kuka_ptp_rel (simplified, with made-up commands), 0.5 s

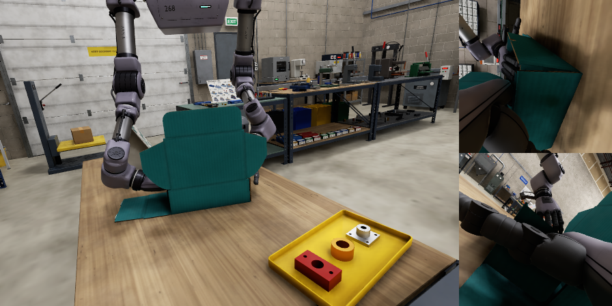R joints 9 2 49 71 -77 -125, 330 -78 -3, 6 48 -88, -4 88 48, 59, tips 123 11 37, 24 86 126, 5 85 124, -14 85 122, -36 86 110. L joints -24 -5 95 56 -40 -138, 329 131 41, 71 5 -70, -9 100 -2, 48, tips 15 -16 124, 23 -79 126, 5 -79 125, -14 -79 121, -35 -79 109. Torso joints 672. Base. Camera 1075 19 378, -95 8 -30, 11 99 -7

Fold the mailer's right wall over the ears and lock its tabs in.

R: PTP_REL {A1 0.07, A2 0.00, A3 -0.17, A4 0.02, A5 0.03, A6 -0.10}
R: GRIP(43.4)
L: PTP_REL {A1 3.78, A2 -3.04, A3 1.56, A4 -17.83, A5 -13.74, A6 23.03}
L: GRIP(60.2)
L: SET_thumb({thumb_x 0.0, thumb_y 1.5, thumb_z 0.0})
L: SET_index({index_x 0.2, index_y -1.7, index_z 0.0})
L: SET_middle({middle_x 0.0, middle_y -1.7, middle_z 0.0})
L: SET_ring({ring_x -0.2, ring_y -1.8, ring_z 0.0})
L: SET_little({little_x -1.1, little_y -3.2, little_z 0.0})
